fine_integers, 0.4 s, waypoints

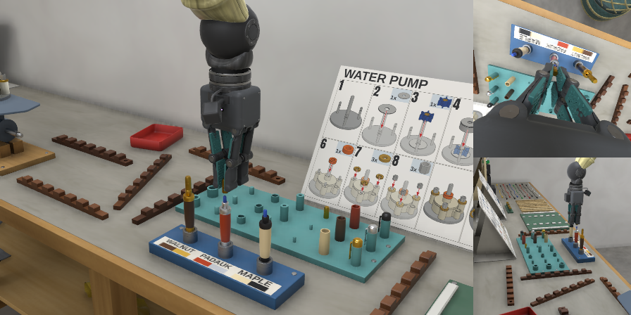R 718 -252 163, 0 0 -100, -17 98 0, 9. Base. Camera 185 -852 509, 63 69 -37, 74 -67 0
71838,-25218,16320,-2749,31290,-51,936,0,0,0

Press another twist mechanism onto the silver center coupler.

71780,-25157,15903,-2752,31288,-53,0,3,3,1
